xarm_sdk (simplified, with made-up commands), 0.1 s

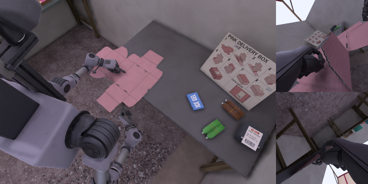R 334 -138 815, 99 13 8, -8 90 -42, 0, tips 33 78 95, 26 110 122, 5 40 64, -11 37 59, -27 36 54. L 579 58 804, 17 -41 -89, -17 88 -44, 0, tips 33 -78 94, 26 -110 121, 5 -40 64, -11 -37 59, -27 -36 54. Base. Camera -4 -402 1810, 41 22 -88, 36 -93 -6
right.set_servo_cartesian([334.1, -138.4, 815.1, -79.1, 64.6, -72.8])
right.set_gripper_position(0)
right.move_thumb(32.7, 77.5, 94.5)
right.move_index(26.4, 110.1, 121.6)
right.move_middle(5.0, 40.1, 63.9)
right.move_ring(-11.2, 37.1, 59.3)
right.move_little(-26.8, 36.2, 54.4)
left.set_servo_cartesian([578.8, 58.2, 803.7, -153.8, 4.8, -166.8])
left.set_gripper_position(0)
left.move_thumb(32.9, -77.9, 94.2)
left.move_index(26.5, -110.4, 121.2)
left.move_middle(5.0, -40.1, 64.2)
left.move_ring(-11.2, -37.4, 59.1)
left.move_little(-26.8, -36.2, 54.2)
base.move(0.0, 0.0, 0.0)

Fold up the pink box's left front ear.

right.set_servo_cartesian([346.4, -125.6, 814.6, -76.0, 62.7, -70.0])
right.move_thumb(32.8, 77.2, 94.8)
right.move_index(26.1, 110.1, 121.7)
right.move_middle(5.0, 40.7, 63.6)
right.move_ring(-11.0, 37.1, 59.2)
right.move_little(-26.6, 36.2, 54.3)
left.set_servo_cartesian([577.4, 57.2, 783.7, -153.5, 3.2, -165.4])
left.move_index(26.5, -110.6, 120.5)
left.move_middle(5.0, -40.2, 64.4)
left.move_ring(-11.0, -37.4, 59.0)
left.move_little(-26.6, -36.3, 54.1)
base.move(0.1, -0.1, 0.0)
